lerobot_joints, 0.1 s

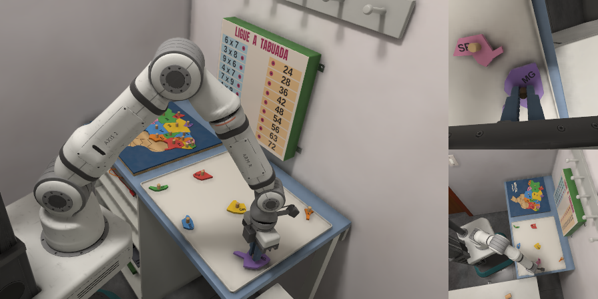R joints 56 33 115 0 32 -26, 330 -397 796, 0 0 -100, -50 -87 0, 10. Torso joints 429. Camera -298 -617 1580, 71 41 -57, 56 -82 10
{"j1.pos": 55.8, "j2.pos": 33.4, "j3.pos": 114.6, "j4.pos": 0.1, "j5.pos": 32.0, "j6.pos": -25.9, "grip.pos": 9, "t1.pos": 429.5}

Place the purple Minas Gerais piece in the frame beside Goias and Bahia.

{"j1.pos": 55.4, "j2.pos": 30.7, "j3.pos": 114.9, "j4.pos": 0.1, "j5.pos": 34.6, "j6.pos": -25.5, "grip.pos": 0, "t1.pos": 429.5}
